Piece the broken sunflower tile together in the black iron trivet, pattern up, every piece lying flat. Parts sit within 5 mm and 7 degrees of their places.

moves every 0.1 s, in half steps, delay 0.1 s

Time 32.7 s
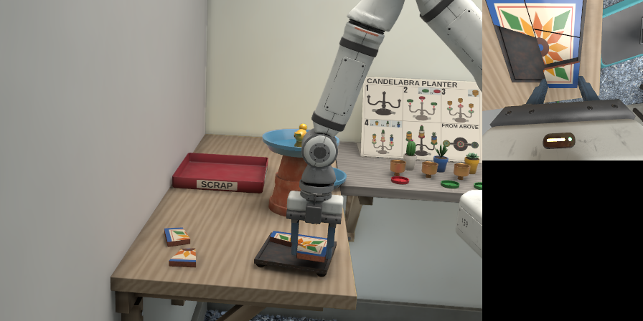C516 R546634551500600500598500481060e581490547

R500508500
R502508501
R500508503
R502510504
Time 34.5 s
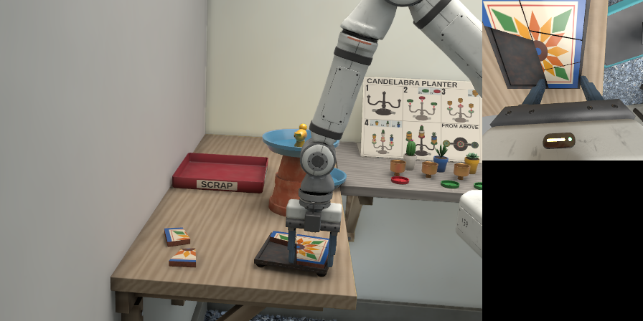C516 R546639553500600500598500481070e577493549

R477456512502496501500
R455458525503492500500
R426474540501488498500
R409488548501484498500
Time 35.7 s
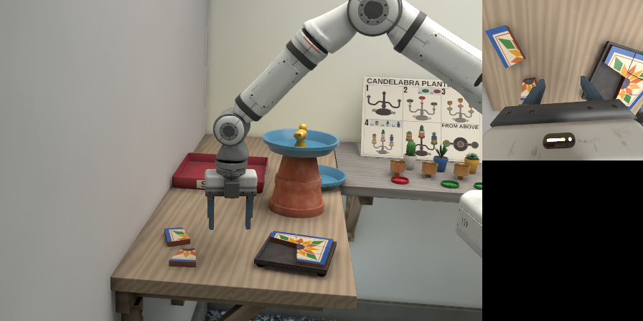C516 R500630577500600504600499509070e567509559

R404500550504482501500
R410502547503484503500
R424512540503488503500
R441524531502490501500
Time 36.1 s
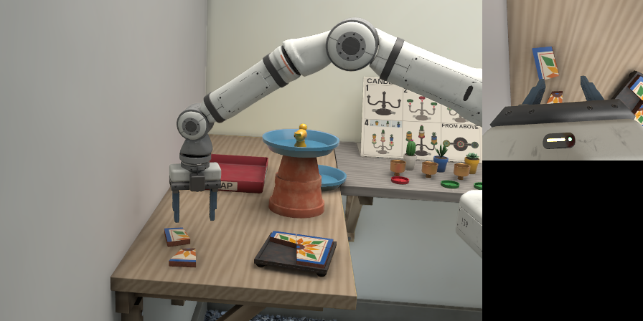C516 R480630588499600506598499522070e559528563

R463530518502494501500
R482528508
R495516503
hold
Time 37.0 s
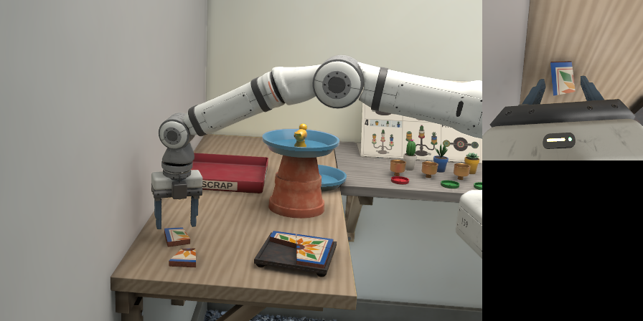C516 R471637592498600507596500526070e555544565

R500526500
R500524500500498500489
R500516500
R500506500
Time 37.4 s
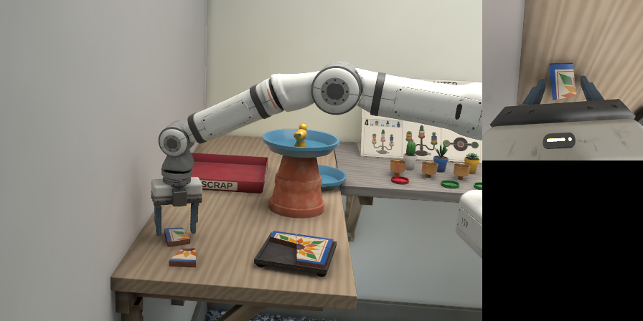C516 R471642592498600507596500527070e555548566

hold
R500498500500500500481
hold
R500500500
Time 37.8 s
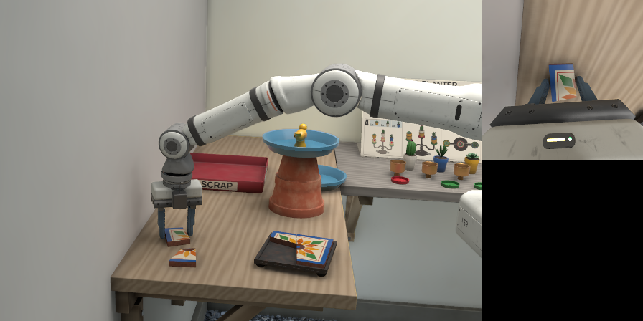C516 R471642592498600507596500527051e554549566

hold
hold
hold
R501484498
R504464498
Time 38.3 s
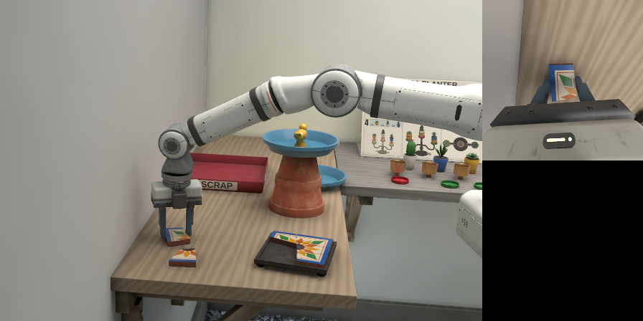C516 R471642592499600507596500527049e554549566

R510442495500496500500
R523436488500488500500
R549446474500472500500
R576464457500458500500
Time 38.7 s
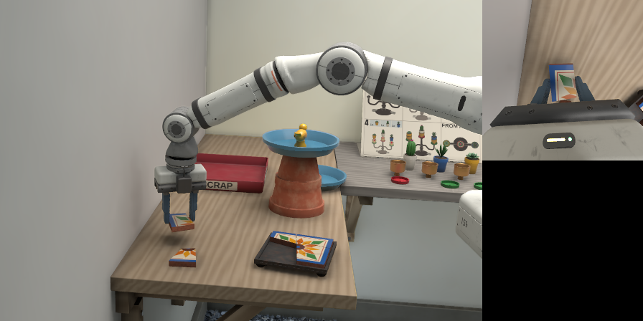C516 R474631591498600507594500533049e556537565

R591482449500452500500
R594494449498450499500
R594500452500450497500
R593500450500450497500
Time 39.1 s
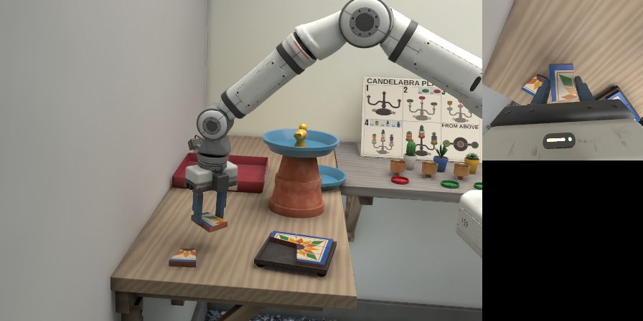C516 R492628580495600506577500564049e565514560

R594500449500450497500
R593500450498450499500
R589500452500452500500
R583502455500454500500
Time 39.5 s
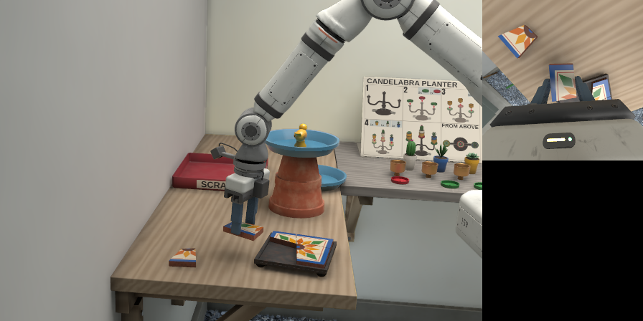C516 R512628570494600504549500587049e573500556

R571508461500462497500
R557516470500470497500
R537524482500480500500
R520526489500490500500
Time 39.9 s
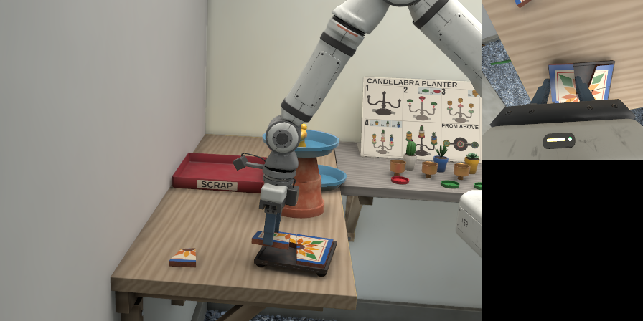C516 R526631562493600502524499597049e578493552

R510516495498496499500
hold
hold
hold
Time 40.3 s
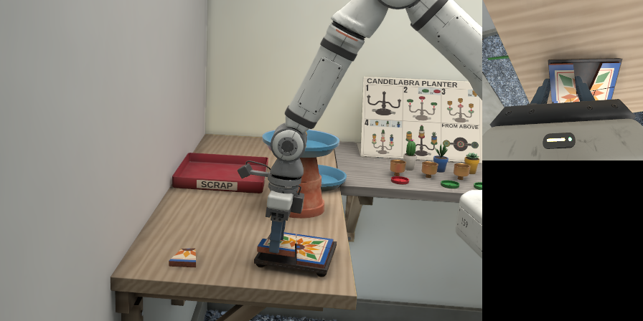C516 R528634561494600501521500598049e577495552

R497500500
R500504500
R500508500
R500508500
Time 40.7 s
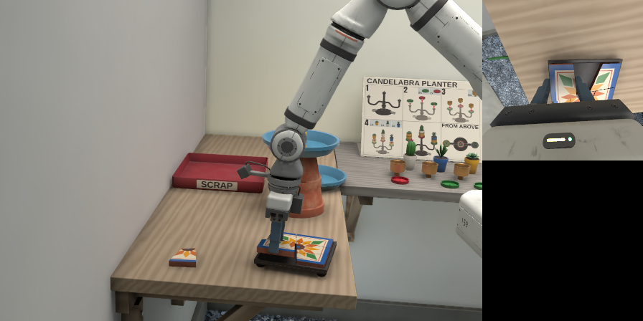C516 R527634561494600501522500598049e576495552

R500508500
R503508500
R506510500
R506510500
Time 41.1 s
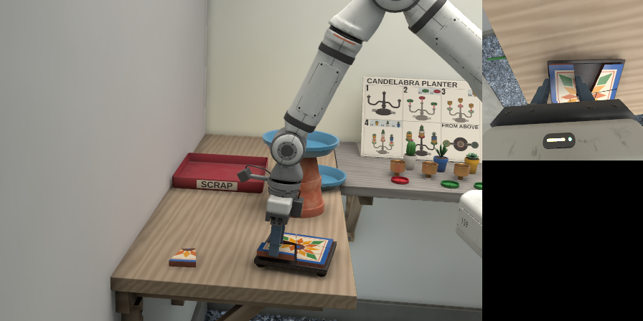C516 R527636561493600501522500598049e575496553

R506508500
R503508500
R500508500
hold
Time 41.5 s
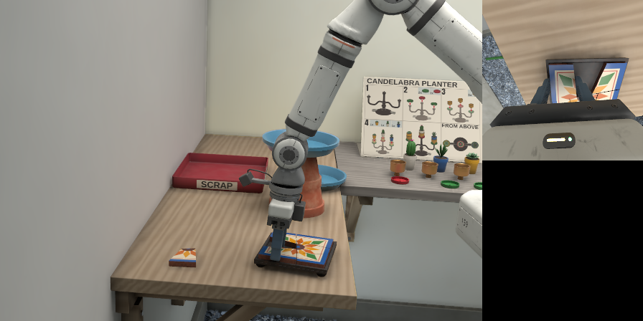C516 R528638561494600501522500598049e574497553

hold
R500502500500500500510
hold
hold
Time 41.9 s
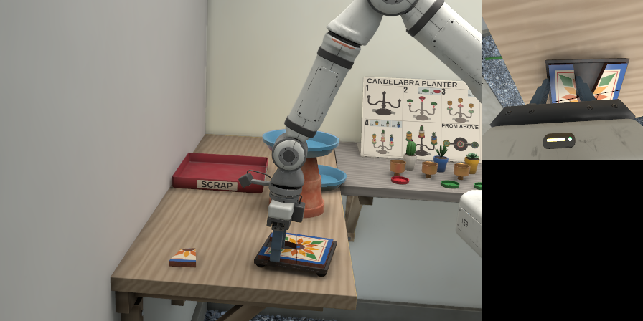C516 R528639561494600502521500598056e574498553

hold
hold
hold
R500484500500500500528
R497468500
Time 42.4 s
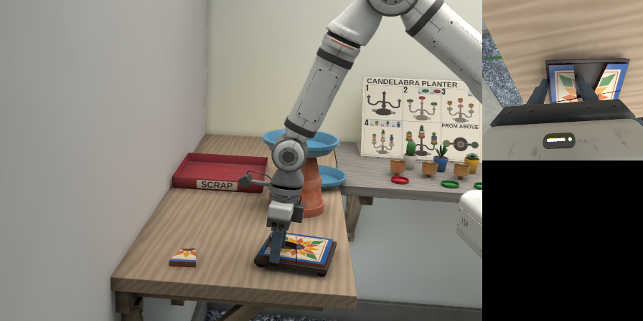C516 R528639561494600502522500598059e574498553

R480458501500496500500
R457460500498494499500
R431472501500490497500
R411486502500486497500
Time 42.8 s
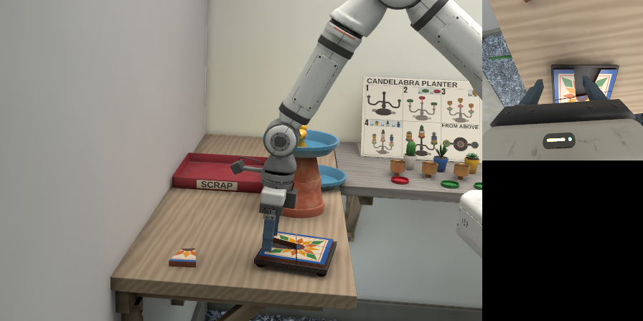C516 R522631561494600501519500598083e576495552

R402496503500486497500
R402500503500486497500
R402500503500484497500
R402500503500484497500
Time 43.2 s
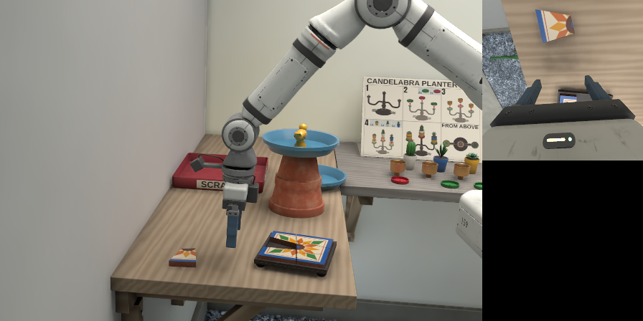C516 R502630562497600500508500600087e569504552

R405502503500486497500
R414506502500488497500
R429516503501490498500
R446526501500492500500
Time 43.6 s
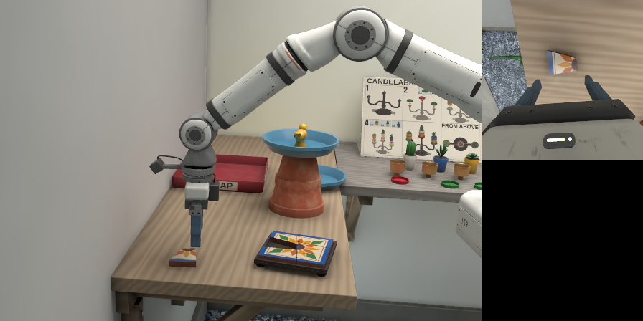C516 R483631563500600500498500600087e561519552

R467530501
R486526501500498500500
R496516502
hold
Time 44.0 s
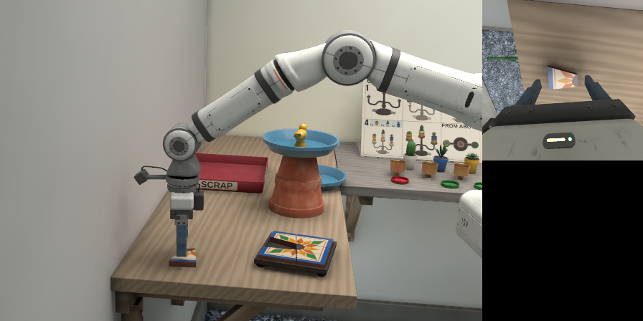C516 R477637563501600500495500600087e556530552

hold
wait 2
R500510500
R500520500
R500526500
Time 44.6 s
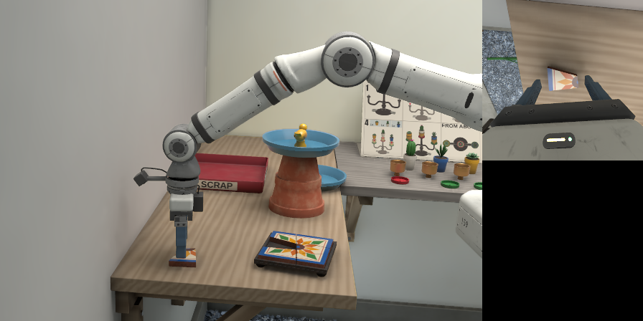C516 R477637563500600500495500600087e556532552

R500522500500500500489
R500514500
hold
R500502500
